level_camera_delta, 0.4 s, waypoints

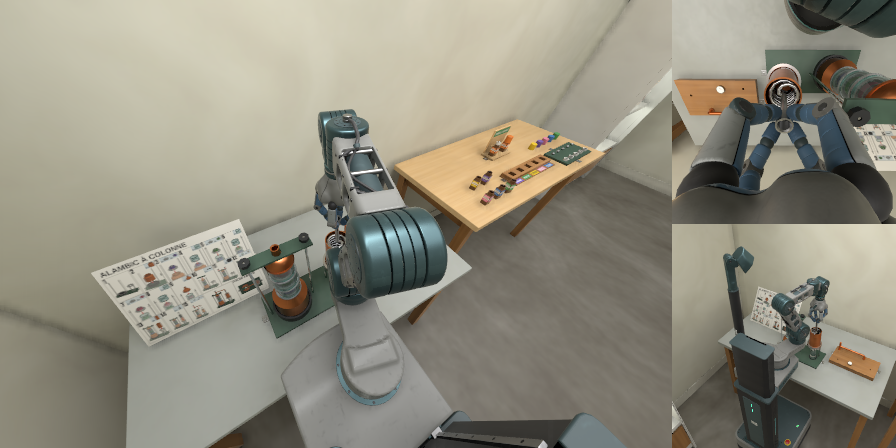R 3 468 436, 0 100 0, -97 0 25, 16, tips 0 -17 157, 18 0 157, 0 18 157, -18 0 157. Base. Camera 837, 0 75 67, 100 0 0

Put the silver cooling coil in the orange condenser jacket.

R500509500500500500485t500522488i466498477m502467477r532498479 B500500500
